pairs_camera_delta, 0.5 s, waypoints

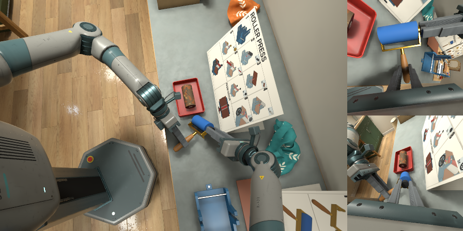R 152 60 787, -42 -33 85, 88 9 47, 24. L 40 112 837, 49 71 51, 41 32 -85, 23. Base. Camera 890, -5 -27 -96

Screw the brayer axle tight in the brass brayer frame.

R: position x=+0 y=+0 z=+0 rotation rx=-0.2 ry=-0.2 rz=+0.2 grip=+13 | L: position x=+0 y=-1 z=-1 rotation rx=+0.3 ry=+0.4 rz=-0.1 grip=-23 | base forward=+0 left=+0 turn_left=+0.0
